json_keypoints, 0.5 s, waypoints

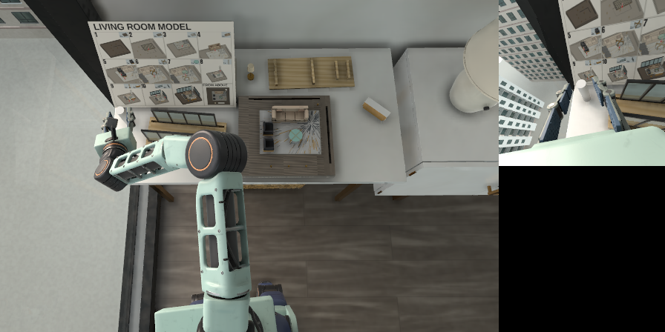R 662 284 130, 82 12 -56, 15 -99 1, 50. Base. Camera 172 -62 1172, 27 -3 -96, -12 -99 0
{"arm": {"points": [563.8, 270.0, 197.4, 657.1, 318.6, 130.0, 667.3, 249.3, 130.5]}, "base": [0.0, 0.0, 0.000]}

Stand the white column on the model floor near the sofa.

{"arm": {"points": [593.9, 277.0, 145.3, 686.4, 326.9, 77.6, 697.1, 257.7, 77.5]}, "base": [0.0, -0.1, 0.000]}
